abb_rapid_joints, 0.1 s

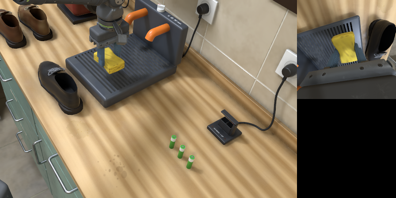R joints 31 28 82 0 69 99, 480 -275 130, -1 0 -100, -77 64 0, 47. Camera -277 -470 753, 70 5 -71, 17 -98 10
MoveAbsJ [30.8,28.5,82.4,-0.3,69.4,99.0], vmax, fine, tool0;
g_MoveTo 46.9;

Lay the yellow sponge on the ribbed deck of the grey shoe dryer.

MoveAbsJ [28.6,33.3,79.2,-0.1,67.5,101.0], vmax, fine, tool0;
g_MoveTo 45.8;
